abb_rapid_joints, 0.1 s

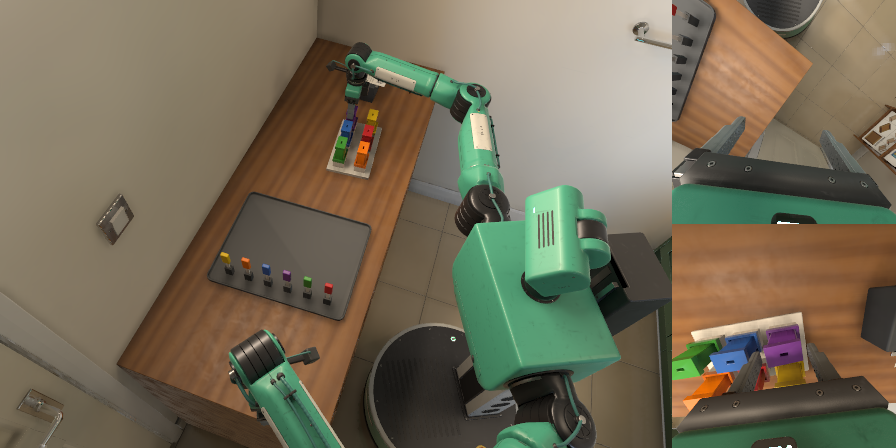R joints 94 104 -90 75 -92 93 -9, 306 -843 938, 0 0 -100, -34 -94 0, 67. L joints 109 29 -92 87 106 -98 59, 617 117 1092, 0 0 -100, 0 100 0, 110. Torso joints 573. Base. Camera 558 349 2052, -11 -54 -84, -99 11 6
T_ROB_R: MoveAbsJ [93.6,104.4,-89.8,75.1,-91.9,93.1,-9.4], vmax, fine, tool0;
T_ROB_R: g_MoveTo 66.8;
T_ROB_L: MoveAbsJ [108.7,28.7,-92.0,87.4,106.1,-97.6,59.5], vmax, fine, tool0;
T_ROB_L: g_MoveTo 110.0;
Set_torso [572.8];
Set_base [0.0,0.0,0.0];

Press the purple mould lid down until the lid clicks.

T_ROB_R: MoveAbsJ [95.9,104.5,-92.2,75.2,-92.4,92.6,-9.4], vmax, fine, tool0;
